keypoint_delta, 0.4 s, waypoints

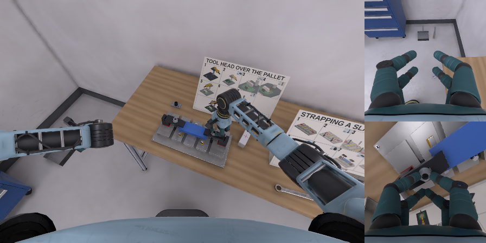R 170 676 385, 0 100 -1, -59 0 81, 12, tips 19 -14 130, 19 14 131, -19 4 130, -19 -5 130. L -389 559 290, -69 65 32, 42 0 91, 30, tips 18 23 131, 19 -23 131, -19 -23 131, -19 23 131. Base. Head 0 57. Camera 1589, 0 84 54, 100 0 0

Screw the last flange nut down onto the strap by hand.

R504500485474499506522500493t500524487i500464476m500469476r500532475 L500500500498500496502500504i500500500m500500500r500500500 B500500500
